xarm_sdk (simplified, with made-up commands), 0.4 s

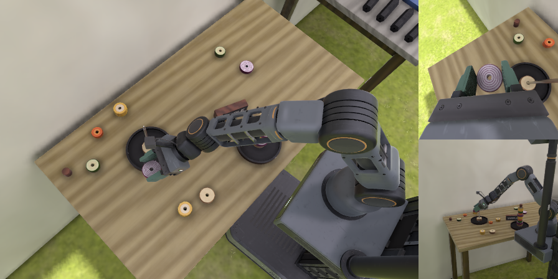R 549 329 176, 39 71 -59, 87 -48 -1, 49. Base. Camera 332 453 1000, 17 -33 -93, -78 -62 8
arm.set_servo_cartesian([549.4, 328.9, 175.7, -179.1, -54.1, 60.3])
arm.set_gripper_position(446)
base.move(0.0, 0.0, 0.0)

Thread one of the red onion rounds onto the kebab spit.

arm.set_servo_cartesian([583.2, 251.5, 217.1, -179.3, -54.7, 52.1])
arm.set_gripper_position(415)
